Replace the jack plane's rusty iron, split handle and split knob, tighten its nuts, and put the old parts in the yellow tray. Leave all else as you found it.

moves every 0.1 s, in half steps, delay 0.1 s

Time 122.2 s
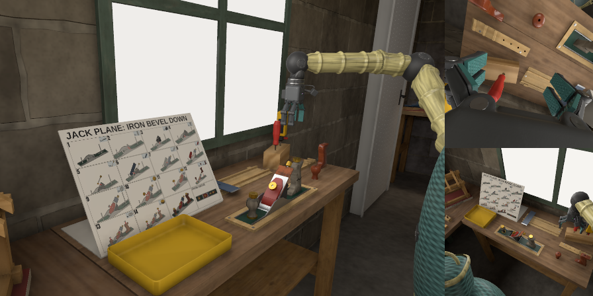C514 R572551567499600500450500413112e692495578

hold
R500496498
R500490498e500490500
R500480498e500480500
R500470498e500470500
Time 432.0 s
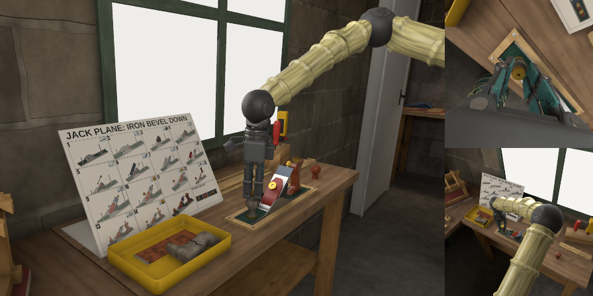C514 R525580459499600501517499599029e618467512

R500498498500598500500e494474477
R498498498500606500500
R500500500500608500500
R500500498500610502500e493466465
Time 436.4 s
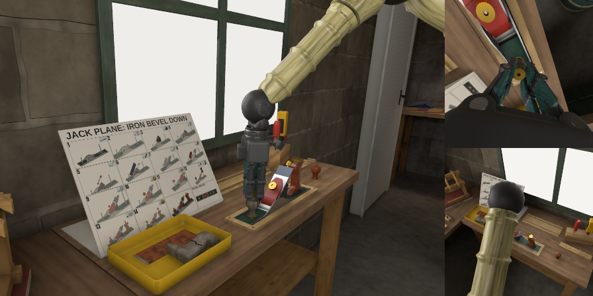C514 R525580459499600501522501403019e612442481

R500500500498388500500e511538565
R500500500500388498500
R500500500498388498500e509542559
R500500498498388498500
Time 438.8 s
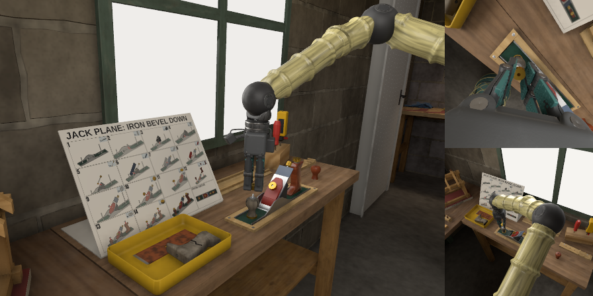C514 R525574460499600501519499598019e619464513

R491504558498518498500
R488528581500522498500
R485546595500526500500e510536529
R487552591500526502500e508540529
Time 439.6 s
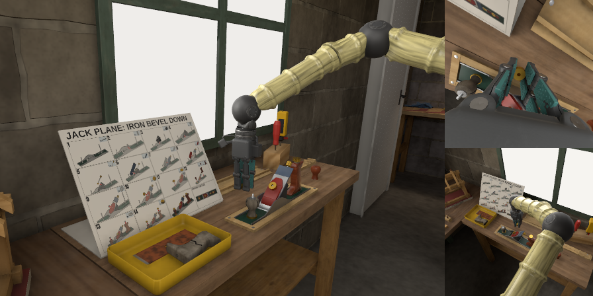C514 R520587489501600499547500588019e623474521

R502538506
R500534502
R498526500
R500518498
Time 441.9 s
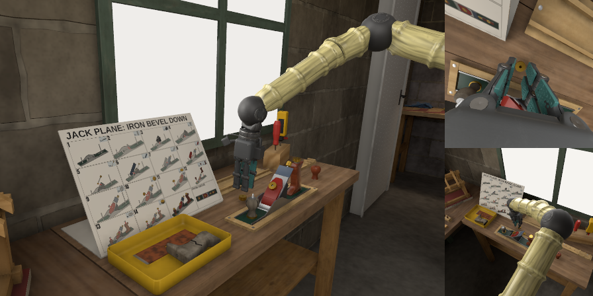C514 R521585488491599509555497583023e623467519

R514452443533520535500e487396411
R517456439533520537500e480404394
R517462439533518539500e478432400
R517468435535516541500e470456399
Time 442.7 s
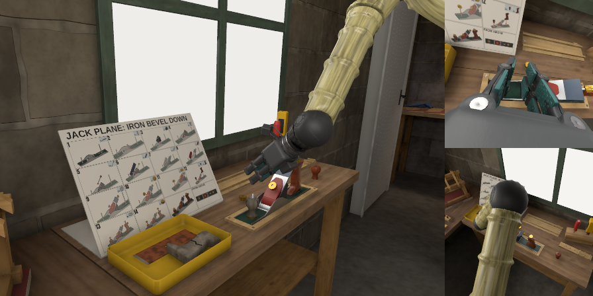C514 R528569463450563559576500565023e614438477

R514500449540502531500e448532376
R511504463532502525500e456540400
R506510474525500518500
R503516484521500516500
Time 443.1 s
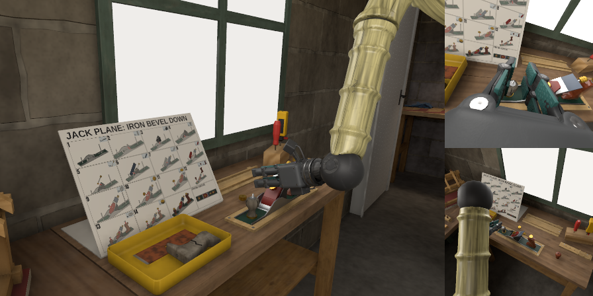C514 R531568451438531572576500565023e604443452

R503524490523502518500
R502528494523502518500
R500528498517500513500e473554464
R500520502509500509500
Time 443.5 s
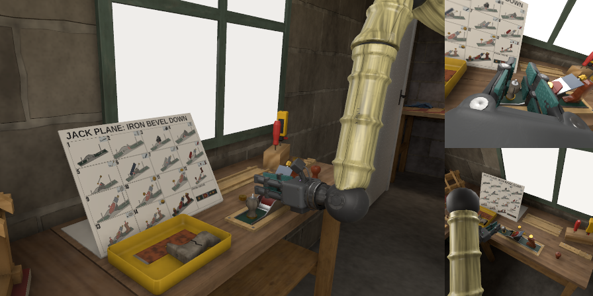C514 R532572449436511576576500565023e597454438

hold
R500500500502500500500
hold
hold
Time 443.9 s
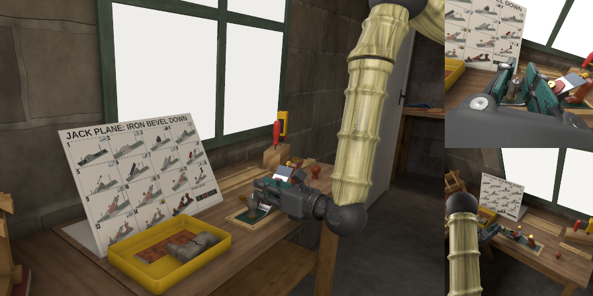C514 R531575449435505576576500565023e595458436

R493504510
R486508521
R482514531
R479518534498500500500e494514526
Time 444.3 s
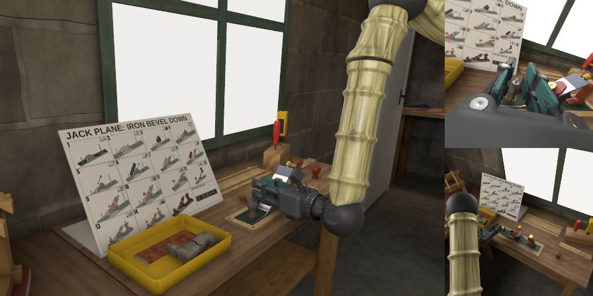C514 R530576451435505576576500565023e594459437

R484516525
R491512513
R498510502
R500508498
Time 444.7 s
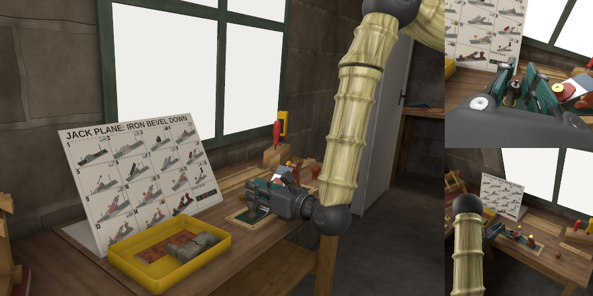C514 R526579457436506576576500565023e593462440

hold
hold
R500502500498500498490
R500502500498500498490
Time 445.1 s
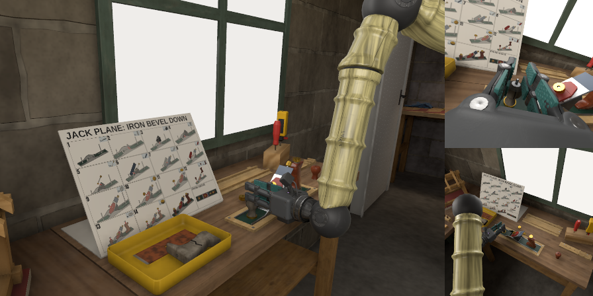C514 R526580457435505576576500565023e593463440

R502504500500500500490
R500504500500500500492
hold
hold
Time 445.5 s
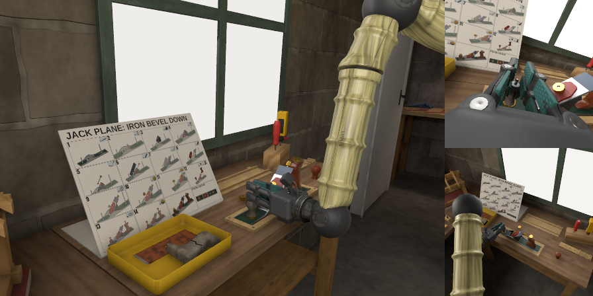C514 R526580457435505576576500565016e593463440

hold
hold
R500492498
R500482500
R500470500e511474509
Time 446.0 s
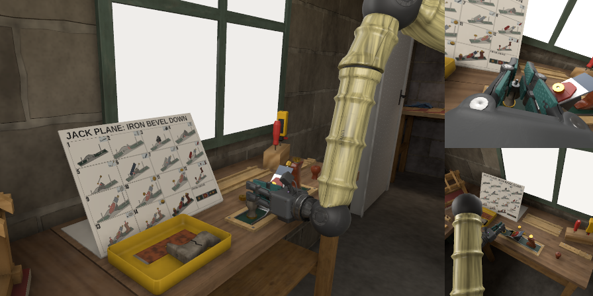C514 R526579457435506576576500565016e593463440

R502462500e513468511
R506458506e517462509
R513454515500502500500e521458512
R529448534e528448524
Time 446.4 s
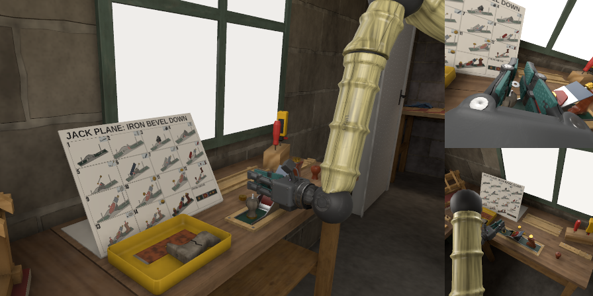C514 R528569458436506576577500564016e597453442

R548444556500504500500e533440535
R562446575502504500500e539440545
R572452586502506500500e540446551
R577462590502506502500e538454553
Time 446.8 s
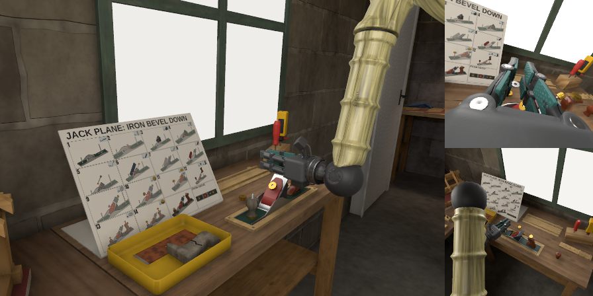C514 R538559471437506577578500563016e603443449

R577468590500506502500e538458553
R577476590502506500500e536466553
R575484588502506500500e530476552
R564496575e521488544
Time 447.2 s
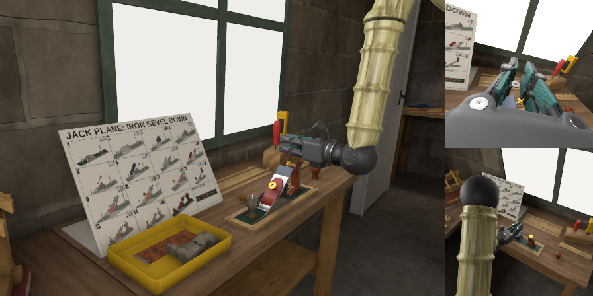C514 R555553491440505580580500560016e612434461

R550504558500504500500e513498535
R533510537502504500500e502508524
R518512521
R511516513
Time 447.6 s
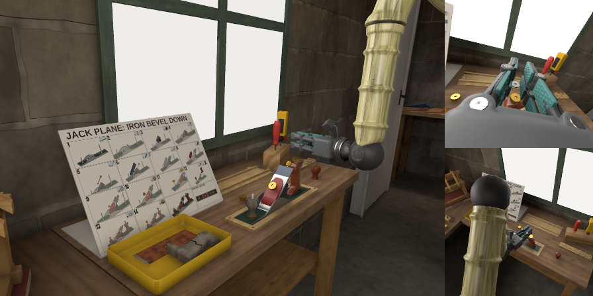C514 R564554502441505581581500559016e615433469

R507518509500502500500
R506512504
hold
hold
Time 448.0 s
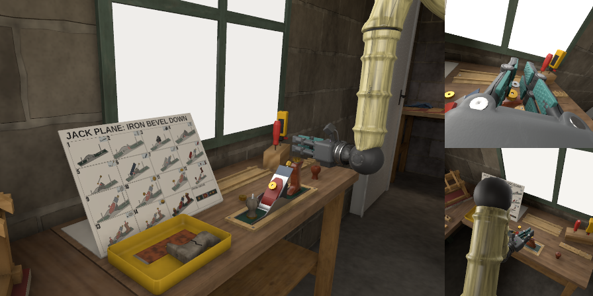C514 R566557504442504582582500558016e613436470

hold
R500510500
R500522500
R500524500500500502500
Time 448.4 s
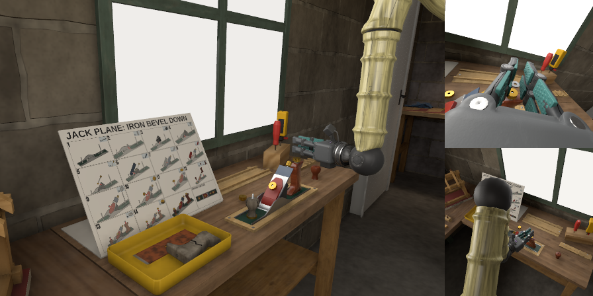C514 R566559504442505582582500558016e612436470

R500520500
R502516500e491516507
R502512498
hold
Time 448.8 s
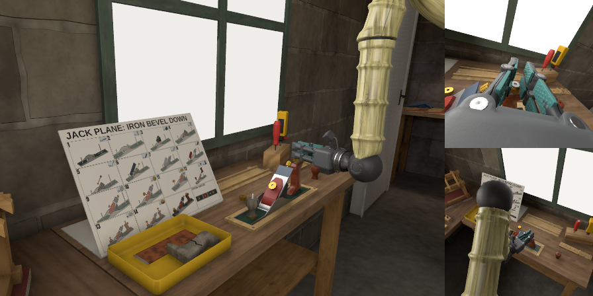C514 R566563504442504582582500558016e609442471

R498502498500500500510
R500500500500500500507
R500500500
hold
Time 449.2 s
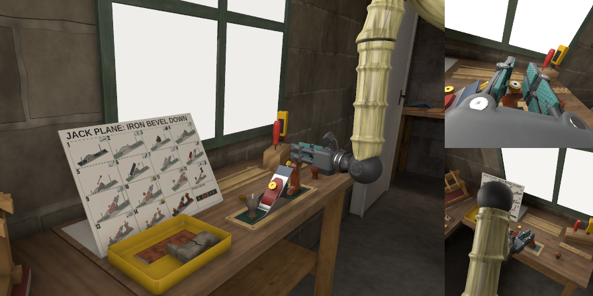C514 R566563504442504582582500558023e609442471

hold
hold
R502488496
R504478494498500498531
R503474492494500496500
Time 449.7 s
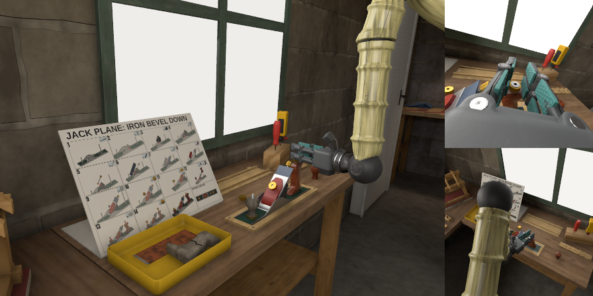C514 R566563504442504582582500558023e609441470

R499474490490500495500e533460511
R491478483483500491500e545450520
R482482475475500484500e556442522
R467486459464502477500e566436527
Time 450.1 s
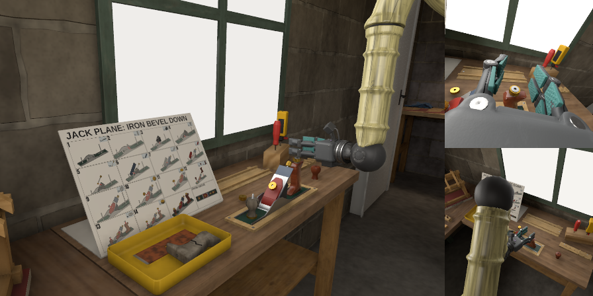C514 R566558502443513581582501558054e616432472

R454492444456502472500e569442536
R441498435450500470500e561456539
R435508431446500468500e547476540
R429514428447502466500e527496540
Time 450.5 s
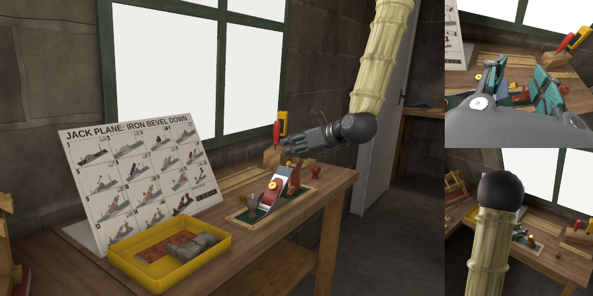C514 R556556491450547573583502556054e629421478

R430520426447502466500e508518547
R428524426445502466500e491542560
R429530430444502468500e478568573
R433534437446502468500e468590578
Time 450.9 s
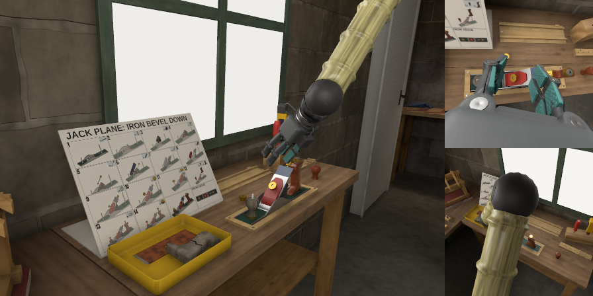C514 R541560474468582548585502553054e631424487

R440538441450502470500e462602573
R455536454460502475500
R470532470469500480500
R484528479477500484500
